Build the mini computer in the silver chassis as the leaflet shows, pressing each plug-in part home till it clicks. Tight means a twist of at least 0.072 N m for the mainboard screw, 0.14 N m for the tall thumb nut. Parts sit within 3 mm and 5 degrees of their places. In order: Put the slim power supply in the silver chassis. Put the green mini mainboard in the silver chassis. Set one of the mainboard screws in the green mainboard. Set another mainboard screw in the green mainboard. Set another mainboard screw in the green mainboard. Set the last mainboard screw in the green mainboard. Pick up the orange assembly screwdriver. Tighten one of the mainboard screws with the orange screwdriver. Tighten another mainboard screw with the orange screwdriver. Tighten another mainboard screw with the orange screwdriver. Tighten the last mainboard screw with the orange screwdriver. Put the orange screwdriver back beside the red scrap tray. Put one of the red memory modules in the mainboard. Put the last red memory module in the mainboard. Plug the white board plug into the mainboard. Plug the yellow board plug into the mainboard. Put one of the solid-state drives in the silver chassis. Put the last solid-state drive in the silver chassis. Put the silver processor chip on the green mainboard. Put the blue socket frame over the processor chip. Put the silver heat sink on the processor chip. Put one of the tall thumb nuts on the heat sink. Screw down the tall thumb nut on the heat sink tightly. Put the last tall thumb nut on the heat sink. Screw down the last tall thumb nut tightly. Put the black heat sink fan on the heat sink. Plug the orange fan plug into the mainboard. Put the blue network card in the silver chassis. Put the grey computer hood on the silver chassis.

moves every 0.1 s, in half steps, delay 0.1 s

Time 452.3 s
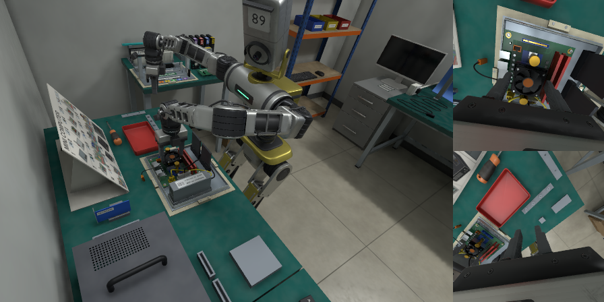C540 R440643506500600498491502600027e459611572 L469673439500600501584499554068e515592389

R497530432487454501500 L504452494500498500500
R498536418484444503500 L510454487502494499500e519470489
R497538412482440503500 L518462477500488500500
R498538409480438504500 L526470469500484500500
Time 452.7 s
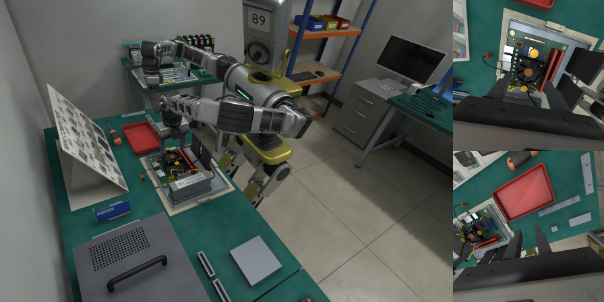C540 R439650489501599487454512588027e453614564 L471663436500600501581499558068e520586387

R498538409480438504500 L533478460500480500500
R498538409480438504500 L541482450499476498500
R500538409480438504500 L551482437499470498500e563480453
R499538411482438503500 L560480426500464500500e578478449
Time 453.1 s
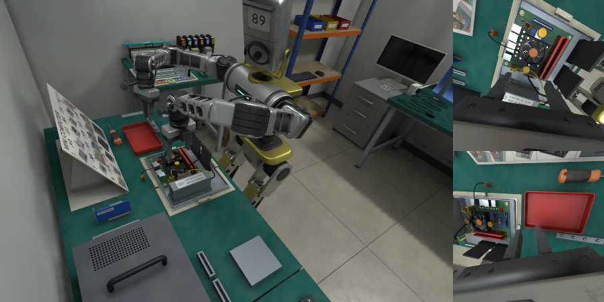C540 R439658469508597475419521555027e447620552 L480658425500600501569499572068e531582378

R499538411482436503500 L565478424500462500500e585482450
R501538412479436502500 L564478422499462498500e591488452
R501538412479438502500 L564478422499462498500e595496457
R500538413480438504500 L564478422499462498500e599502462
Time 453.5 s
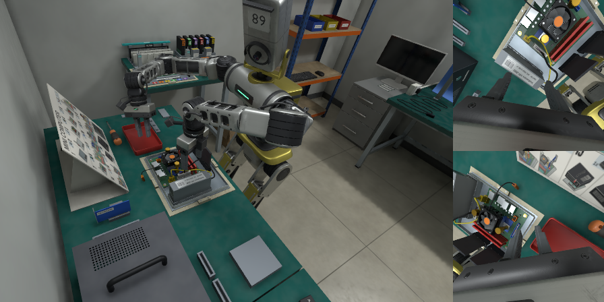C540 R439667450520593468403524508027e444626537 L494653408500600501546499589068e551579367

R500538415480438504500 L564478422499462498500e601508467
R501536417482440503500 L564478422499462498500e602514474
R501534421482442503500 L564478420499462498500e602524478
R501530432485450504500 L564480420499462498500
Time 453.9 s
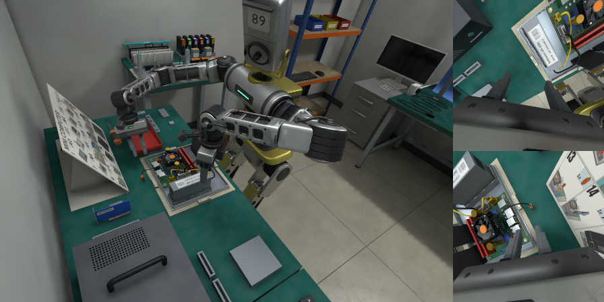C540 R439675432533589468410520462027e444631518 L508648391499600501518499598068e574582361

R501522452488464503500 L564480422499462498500e594552486
R499512472492478501500 L563478423499462498500e588554493
R499506487496490502500 L560480426499464498500e579546501
L551482437497470499500
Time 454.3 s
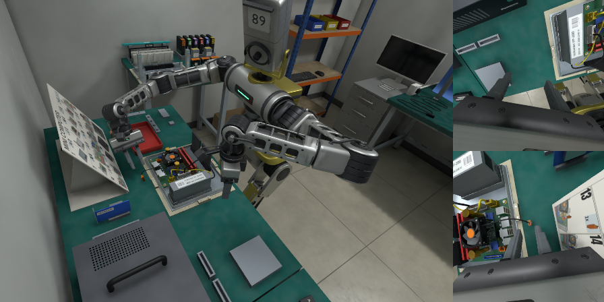C540 R440678424538587470419516444027e446633508 L522644375500600502490498600068e593593360

L537486454497478499500
L522490471499486498500
L509496485
hold
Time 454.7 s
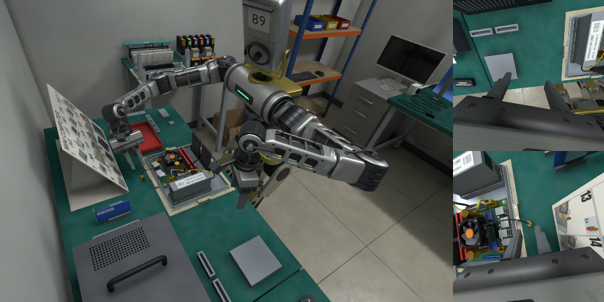C540 R440678424538587470419516444027e446632508 L528642368500600501479499598068e599598360

L499500498498500501500
hold
hold
R503516497501500491500
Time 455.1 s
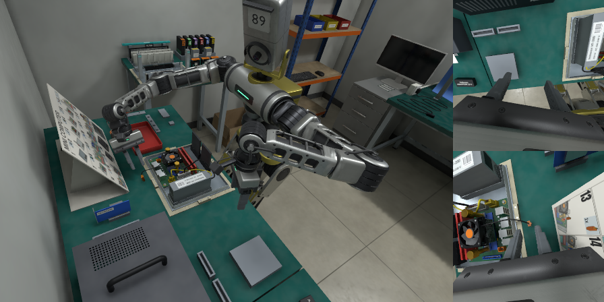C540 R440678424538587470419516444027e446632508 L528642368500600500479500598068e599598360

R506532493504500483500
R510542489504500483500
R516540487503502488500
R516532491501502493500
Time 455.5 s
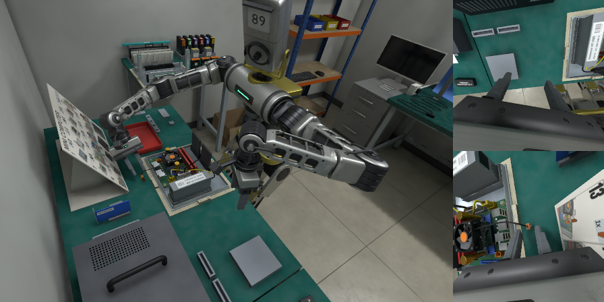C540 R442686422547583471421527445027e448636502 L528642368500600500479500598068e599598360

R512522493
hold
R502504499
R500500500
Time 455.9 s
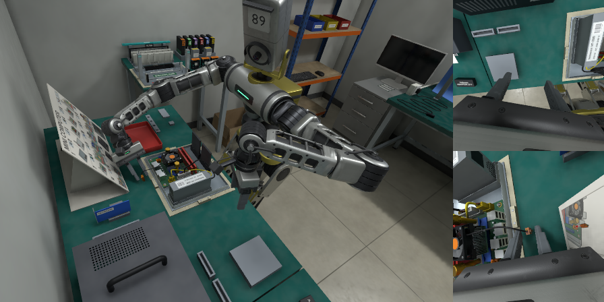C540 R443689421548583471421527446027e449638502 L528642368500600500479500598068e599598360

R500500500500500500473
hold
hold
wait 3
R500480500
